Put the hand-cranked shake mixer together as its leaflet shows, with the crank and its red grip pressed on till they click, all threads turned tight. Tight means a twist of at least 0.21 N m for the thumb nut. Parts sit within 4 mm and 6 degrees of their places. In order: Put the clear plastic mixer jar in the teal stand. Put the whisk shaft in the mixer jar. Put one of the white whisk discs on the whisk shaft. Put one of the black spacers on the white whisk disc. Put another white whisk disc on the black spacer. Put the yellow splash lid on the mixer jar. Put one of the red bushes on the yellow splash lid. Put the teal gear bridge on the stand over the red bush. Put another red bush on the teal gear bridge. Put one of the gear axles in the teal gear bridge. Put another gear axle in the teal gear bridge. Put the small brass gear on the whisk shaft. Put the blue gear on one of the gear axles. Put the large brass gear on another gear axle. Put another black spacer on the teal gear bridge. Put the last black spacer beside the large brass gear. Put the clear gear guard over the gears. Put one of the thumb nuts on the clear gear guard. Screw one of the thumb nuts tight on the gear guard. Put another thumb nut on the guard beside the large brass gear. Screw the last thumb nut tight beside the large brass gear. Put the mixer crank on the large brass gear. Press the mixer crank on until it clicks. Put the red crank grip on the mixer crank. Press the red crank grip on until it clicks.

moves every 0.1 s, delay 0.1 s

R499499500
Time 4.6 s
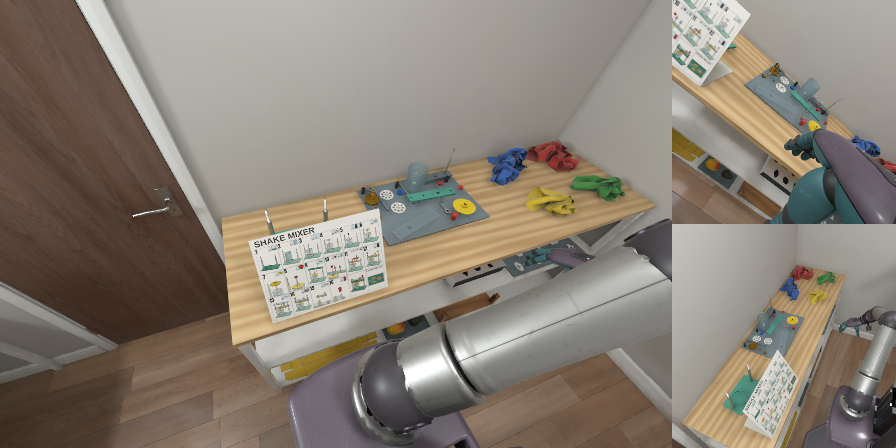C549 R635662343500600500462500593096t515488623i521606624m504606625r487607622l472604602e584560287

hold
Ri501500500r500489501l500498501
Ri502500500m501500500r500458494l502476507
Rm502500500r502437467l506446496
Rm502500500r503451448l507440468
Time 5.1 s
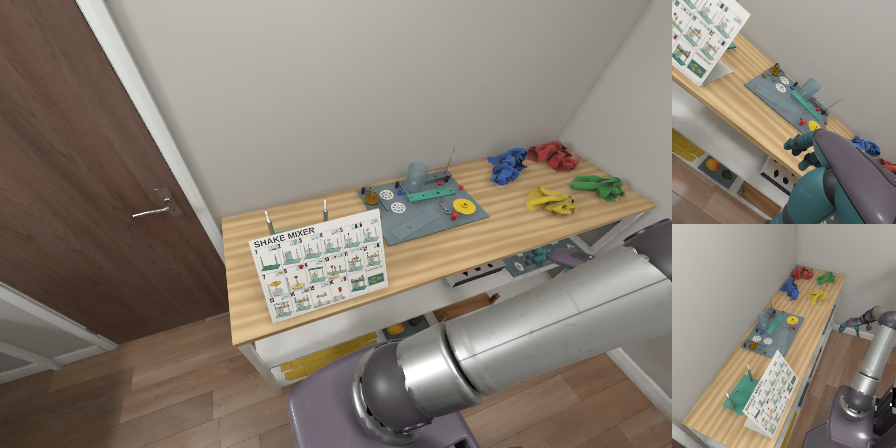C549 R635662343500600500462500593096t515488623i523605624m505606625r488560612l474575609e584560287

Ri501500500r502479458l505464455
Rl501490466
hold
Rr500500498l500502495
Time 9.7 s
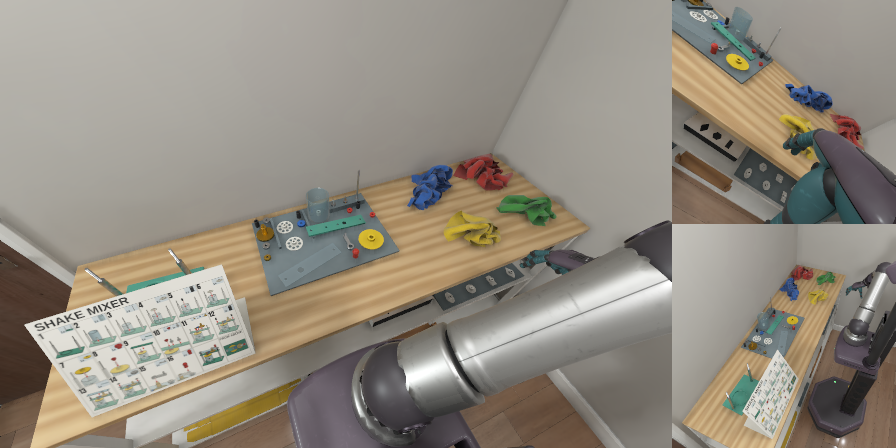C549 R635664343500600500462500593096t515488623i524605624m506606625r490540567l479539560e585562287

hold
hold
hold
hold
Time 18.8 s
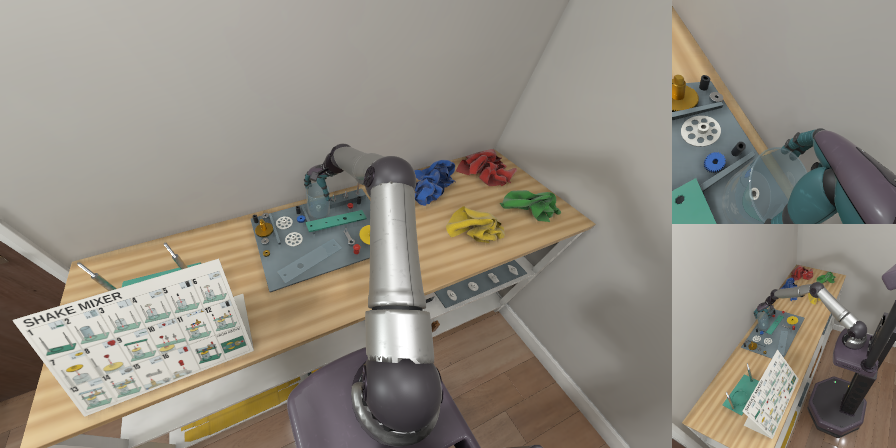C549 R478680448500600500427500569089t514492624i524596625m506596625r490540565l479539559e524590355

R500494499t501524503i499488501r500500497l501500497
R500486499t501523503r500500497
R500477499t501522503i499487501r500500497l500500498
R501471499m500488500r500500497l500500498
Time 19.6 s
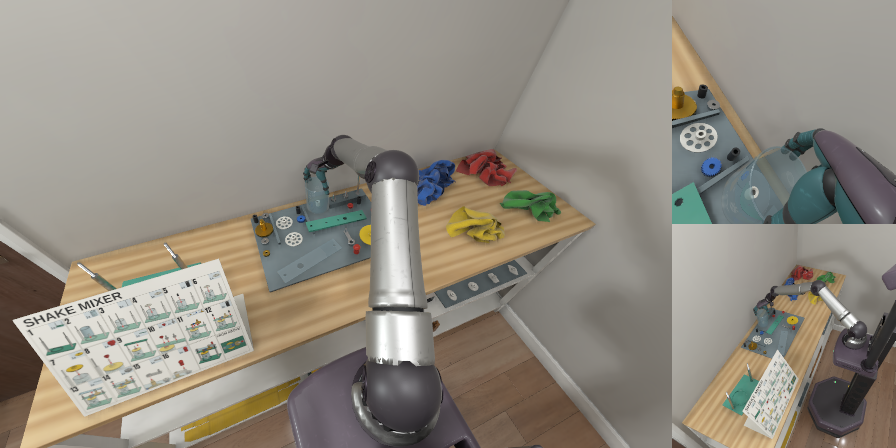C549 R478671448500600500427500569087t515494625i524596625m506596626r490540558l479540553e523585353

Rr500501499l500501499
hold
R499497498
R489492494r499501499l500501499
R477485489501499500500
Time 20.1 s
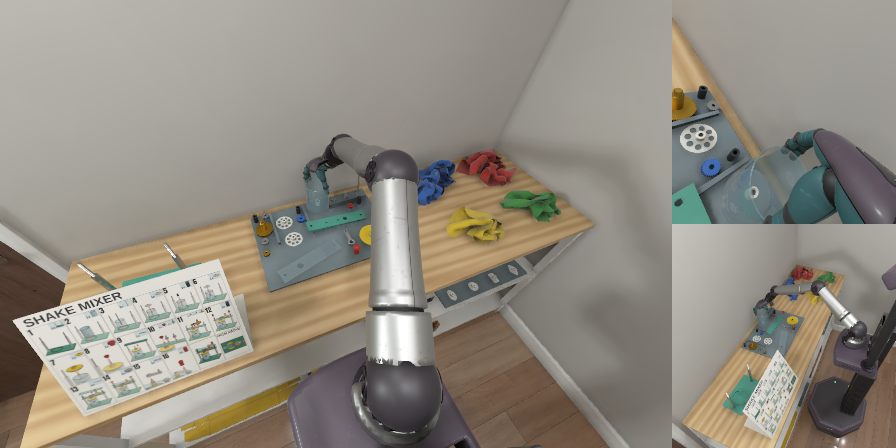C549 R477671447500600500427500569087t515494625i524596625m506596626r490541557l478541551e523584353

R461480482501498500500
R449478476500497500500i499486501r500501499
R440479472500496500500
R436480470
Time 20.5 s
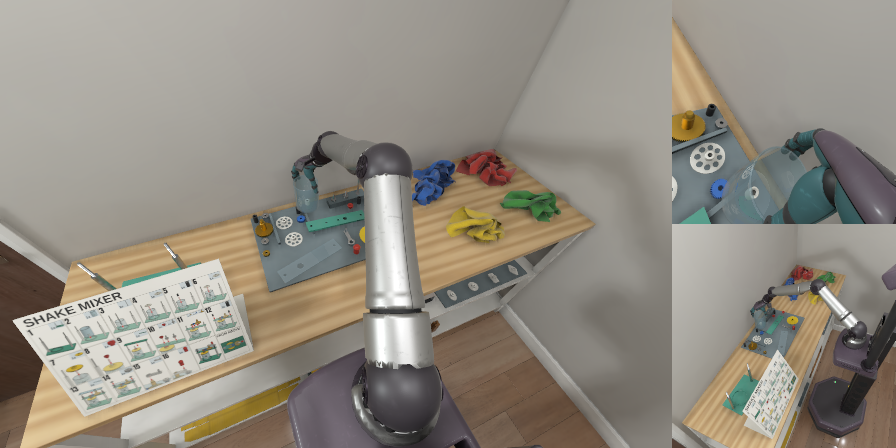C549 R463665441500600500425500567087t515494625i524596625m506596626r490542556l478542551e517578350

R435482469500497499500
R435484468500497499500
R435485468500496500500
R435486467500496500500
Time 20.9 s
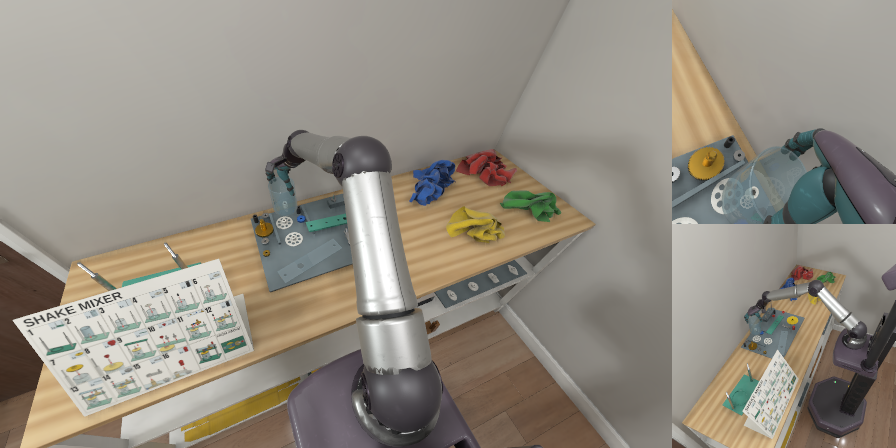C549 R443660432500600500423500564087t515494625i524596625m506596626r490543556l478542551e505573345

R436486467500496500500
R436487466500497500500
R436488465501497500500
R436489465501497500500t500520502r500501500
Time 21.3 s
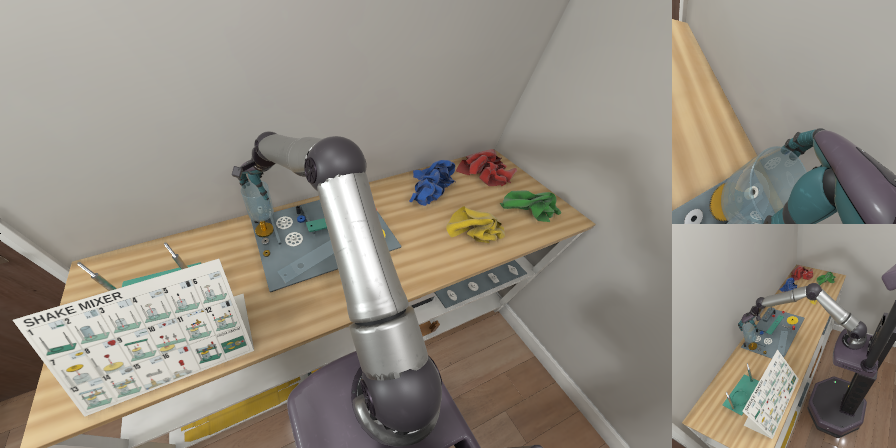C549 R422656421501600500421500561087t515494625i524596625m506596626r490543556l478542551e494571340

R436490464501496500500
R437491464500496500500
R437493462500496500500
R438493462500497500500
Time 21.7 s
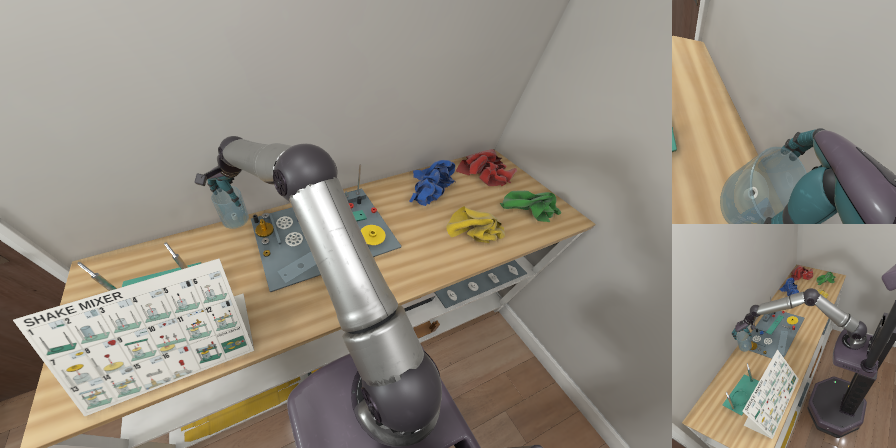C549 R402654410501600501418500558086t515495625i524596625m506596626r490543556l478542551e482571335

R438494460500497500500
R439496460501497500500
R440498458501496500500
R441499457501496501500
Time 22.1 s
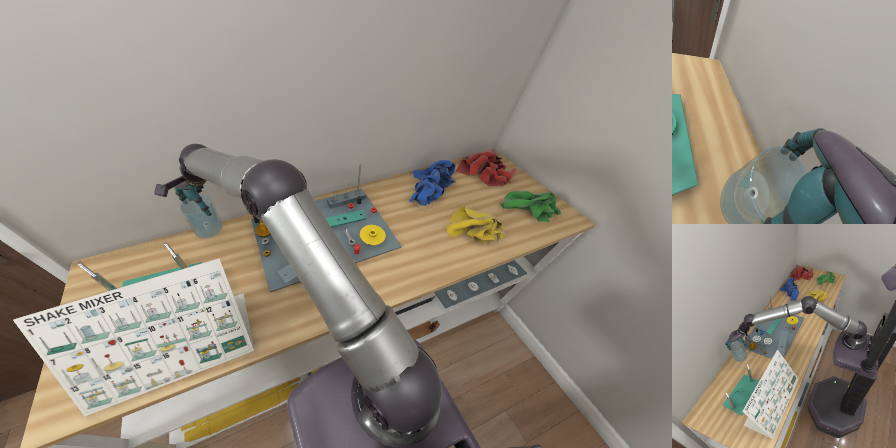C549 R383653398501600501416501555086t515495625i524596625m506596626r490543556l478542551e471575329

R442502455500496501500
R444504454500497500500
R446508452500497500500
R448510449500497500500
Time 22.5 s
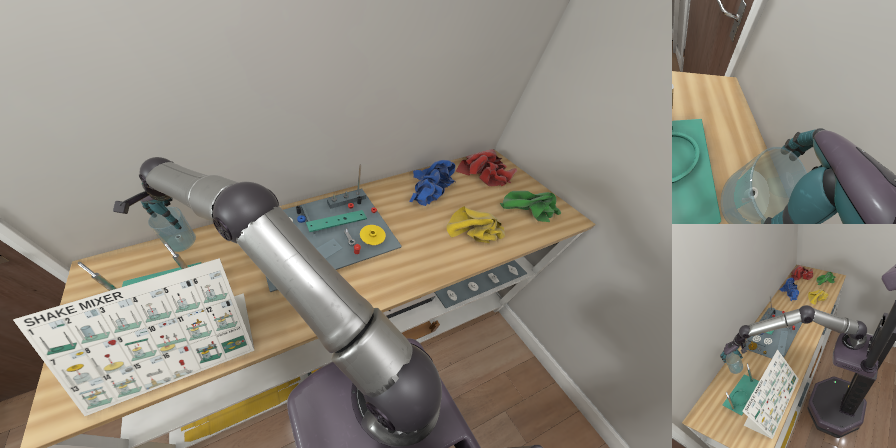C549 R364654384501600501414501552086t515495625i524596625m506596626r490543556l478542551e460582322

R453515447501496500500
R459520444
R469528443501496501500
R478532444500497501500
